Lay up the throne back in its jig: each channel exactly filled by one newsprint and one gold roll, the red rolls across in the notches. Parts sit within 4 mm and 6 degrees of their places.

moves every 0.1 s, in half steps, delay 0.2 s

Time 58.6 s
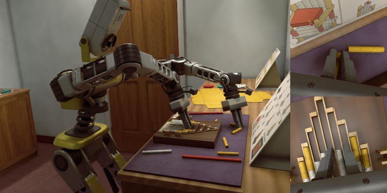C513 R542602530532594487462500407021e486522484 L601611546518594470415500448012e543548614

R500492500 L500492498
R498484498 L500482500
R490476486 L494466499500498500500
R478472472500496500500 L484452498500492500500
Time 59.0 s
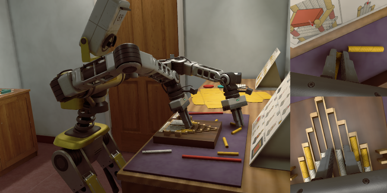C513 R542601530532594487462500407021e486521483 L601610546518594471415500448012e543547614

R459474449500488500500 L459446491500480500500
R441482426500480500500 L431450487500466500500
R428492408500474500500e414486401 L402464482500454500500e490442523
R422500403500470500500e398496399 L384480478500448500500
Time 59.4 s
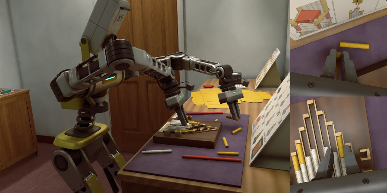C513 R536596522533594489468500405021e480518476 L595600545521594473421500439012e542542617

R424510405500470502500e394512404 L380494477500446502500
R431520412500472502500e397524419 L386502478500450502500
R446534431500478502500e420530441 L404508483500460502500
R461542453500486500500e449530464 L423510486500474502500
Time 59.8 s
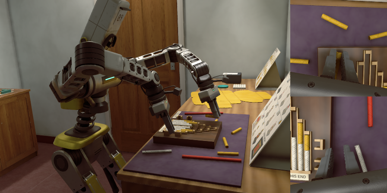C513 R520597502534594496489500401021e460517455 L572596540530594482448500415012e540531620

R479540477 L451512492500486502500
R493528491 L472514496
R498514498 L488510498
R500504498
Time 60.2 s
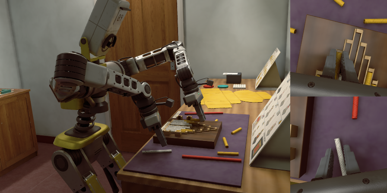C513 R513604493535594499498500400021e448523446 L558598537532594487463500407012e540527614

hold
hold
L502504498497500491500
R502500500 L502508498494500485500
R510504502 L498506500496500487500
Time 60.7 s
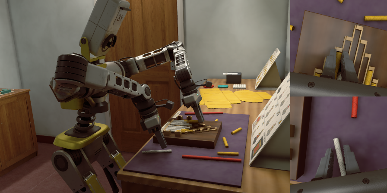C513 R513605493534594499498500400021e448524446 L557599537532594487463500407012e540527614

R518510503 L496502501499500496500
R524516502 L498504502501500504500
R524520502 L500508502502500511500
R518520501 L500510500504500511500
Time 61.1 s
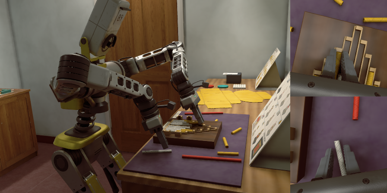C513 R515606493534594499498500400021e450524446 L556600537539591485463500407012e540527614

R510516500 L500508500505500509500
R504510499
R502506500500500500488 L500502500500500502510
hold
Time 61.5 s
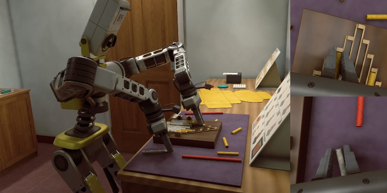C513 R519610493534594499497500400021e454527448 L557602537533594487463500407012e540529613

L500502500500500500500
L500500500
R500498500
R500492500 L500492500
R500484500 L502484502
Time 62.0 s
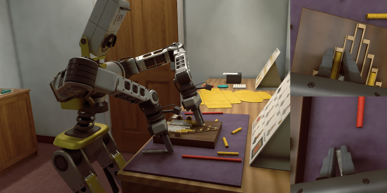C513 R519611493534594499497500400011e455527448 L556602537532594487463500407022e540529613

R500474502 L508480511500496500500
R503466505500502500500 L517482523500490500500
R508458511500504500500e502472512 L521486532500476500500
R515454521500508500500 L525492536500460500500
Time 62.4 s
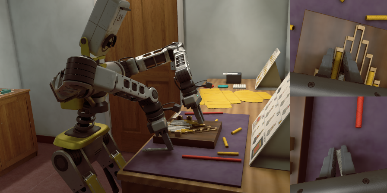C513 R519608493534594499497500400011e454526448 L557600538532594487464500407022e540528614

R527454535500512500500 L528496539500446500500
R537462546500514500500 L530498541500438500500
R546472558500518500500 L532498543500434500500e499492496
R550482567500520500500 L532498543500434500500
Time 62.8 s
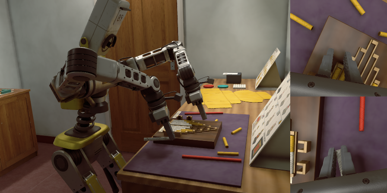C513 R522599498534594497492500400011e456520452 L562597545534594496490500401022e540527617

R553490573500520500500 L532500543502434500500
R555498573500520500500 L530504543502434500500
R554502571500520500500e563500577 L530506543500434500500
R550506567500518500500e555504575 L530508543500434500500
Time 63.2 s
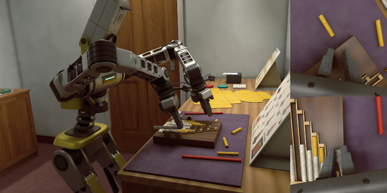C513 R532594511533594492478500402011e470517464 L569597555532594513538500407022e540526616

R544506557500514498500 L528512539500440500500
R537510548500510498500 L523514532500448500500
R529514537500506500500 L520522527500460500500
R520516527 L516528525500472500500
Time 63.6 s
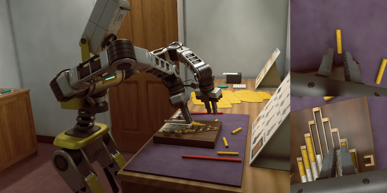C513 R543595526532594488465500406011e482518480 L575599564522594526576500435022e540529616

R512516514 L510526516500486500500
R505512505 L503520507
R502506502 L502512500
L500504500500500498500
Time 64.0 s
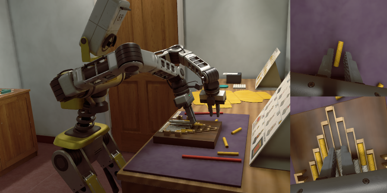C513 R547598532531594487463499407011e487521487 L578604569516594530588500453022e541532615

L500500500
L500500500500500500500
hold
hold
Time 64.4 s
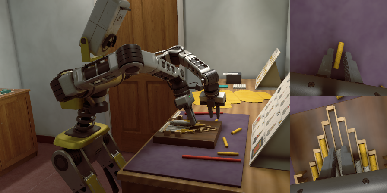C513 R548599532532594487463500407011e487522487 L578606569516594530589499454022e541533615

R500502500 L505504505
R500506500500502500500 L510510512
R500512500 L514516516
R498514500 L512520516
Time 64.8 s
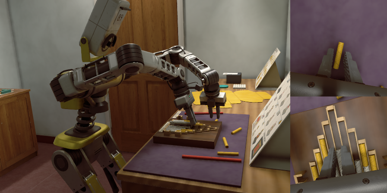C513 R548599532532594487463500407011e487522487 L579606569516594530589500453022e541533615

R496512499 L508520513
R496508501 L505516509
L503510505
R500502502500500500510 L502504500500500500488
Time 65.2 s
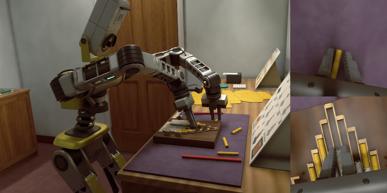C513 R547602532531594487462500407011e488523487 L581610572516594530589500454022e542535617

hold
hold
hold
R500498500
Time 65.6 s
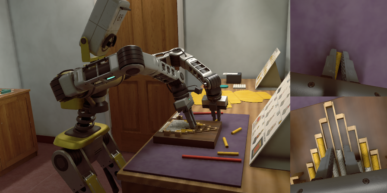C513 R547602532531594487462500407021e488523487 L582611573516594530589500454012e542536617

R500492500 L500492500
R500482498 L498482500
R498472498 L497468495500502500500
R497462493 L494458489500508500500
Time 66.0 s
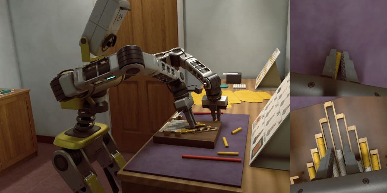C513 R547602532531594487462500407021e488523487 L582610573516594530589500454012e542536617

R490452484 L484454473500522500500e493468495
R484444471 L474458457500538500500
R473446453 L464466444500554500500
R463454438 L460474435500562500500
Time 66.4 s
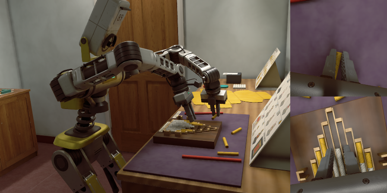C513 R546594531532594487462500407021e485519485 L580603570518594529585500447012e541531617

R456468422e442474432 L457484428500566500500
R451480413e434480429 L455490426500568500500
R449492411e431492426 L455496428500568500500
R449498411e428500430 L455498428500568500500
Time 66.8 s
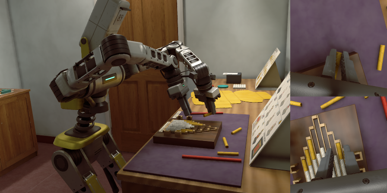C513 R539584518532594487462500407021e475513473 L572597557529594518555500416012e540527614

R449500411 L455500426500568500500
R451502413 L455502426500566500500
R456504422500500500500 L458504431500562500500
R462506433 L459506437500556502500
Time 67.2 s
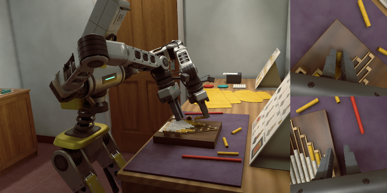C513 R528583499532594487462500407021e460513458 L562596541534594503507500400012e539526609

R470508447 L465506442500542502500
R478510458 L469508451498526500500
R486510473 L479512464498512500500
R492508487 L487512480
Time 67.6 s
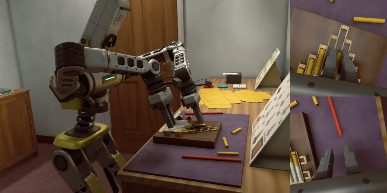C513 R520584484532594487462500407021e447517448 L554597527532594489468500405012e539527603

R497506495
hold
hold
hold
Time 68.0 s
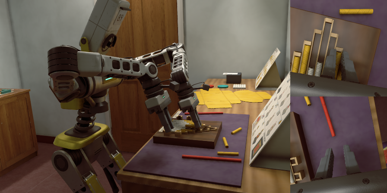C513 R518586480532594487462500407021e443519446 L551599522532594487462500407012e539529599

L502504500497500491500e496490497
Re501492504 L502508498494500485500
L498506500494500487500
L496502501499500496500
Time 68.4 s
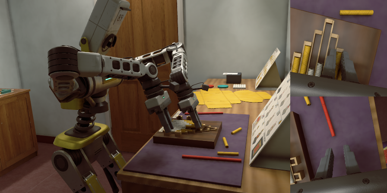C513 R518586481532594487462500407021e443519446 L551600522535592486463500407012e539528599

L498504502501500504500
L500508500504500511500
L500510500504500511500
L500508500505500509500
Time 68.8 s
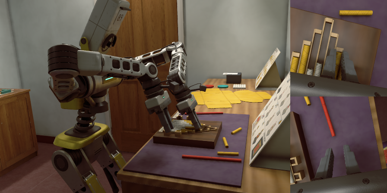C513 R518586481532594487462500407021e443518447 L550601522537592485463500407012e539527598

hold
L500502500502500502510
L500502500500500500500
hold
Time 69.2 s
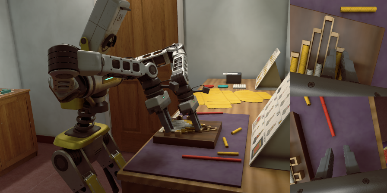C513 R518586481532594487462500407021e443518447 L550602522532594487463500407012e539529598

hold
L500498500
L500492500
L504484501
L517480507500496500500
